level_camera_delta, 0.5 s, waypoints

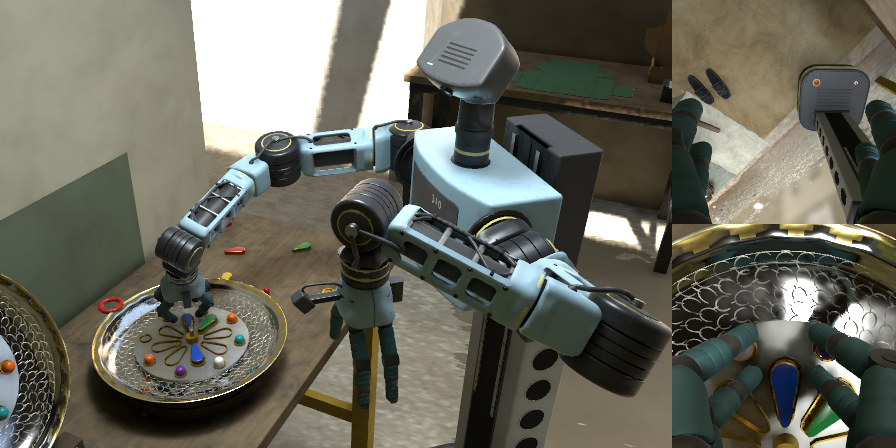R -307 833 1085, -14 91 40, 94 -1 34, 35, tips 19 -26 131, 19 25 131, -19 26 131, -19 -26 131. L 40 586 653, 0 100 0, -27 0 96, 112, tips 19 66 131, 19 -66 131, -19 -66 131, -19 66 131. Base. Camera 919, 0 50 87, 100 -1 0

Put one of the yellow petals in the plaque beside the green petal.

R520450590500522500502t500500500i500502500m500501500r500499500 L500500500 B500500500
